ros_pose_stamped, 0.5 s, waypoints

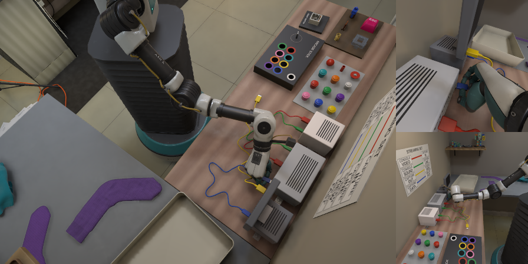R 535 -564 31, 36 -27 -89, -51 -86 5, 4, tips 14 34 106, 19 60 109, 7 45 63, -10 43 56, -22 42 51. Base. Camera 397 -821 1012, -12 40 -91, 99 10 -9
pose: {position: {x: 0.5352, y: -0.5639, z: 0.0314}, orientation: {x: 0.940, y: -0.252, z: 0.213, w: 0.085}}
gripper: {position: 0.0036}
thumb: {thumb_x: 0.0141, thumb_y: 0.0336, thumb_z: 0.1059}
index: {index_x: 0.0185, index_y: 0.0598, index_z: 0.1089}
middle: {middle_x: 0.0065, middle_y: 0.0447, middle_z: 0.0627}
ring: {ring_x: -0.0101, ring_y: 0.0432, ring_z: 0.0556}
little: {little_x: -0.0220, little_y: 0.0420, little_z: 0.0505}
base: {forward: 0.0000, left: 0.0000, turn_left: 0.000}

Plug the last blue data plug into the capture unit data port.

pose: {position: {x: 0.5447, y: -0.5679, z: 0.0317}, orientation: {x: 0.938, y: -0.256, z: 0.219, w: 0.087}}
gripper: {position: 0.0000}
thumb: {thumb_x: 0.0195, thumb_y: 0.0505, thumb_z: 0.0967}
index: {index_x: 0.0218, index_y: 0.0413, index_z: 0.0967}
middle: {middle_x: 0.0065, middle_y: 0.0445, middle_z: 0.0628}
ring: {ring_x: -0.0103, ring_y: 0.0435, ring_z: 0.0555}
little: {little_x: -0.0214, little_y: 0.0415, little_z: 0.0508}
base: {forward: 0.0001, left: 0.0000, turn_left: 0.000}
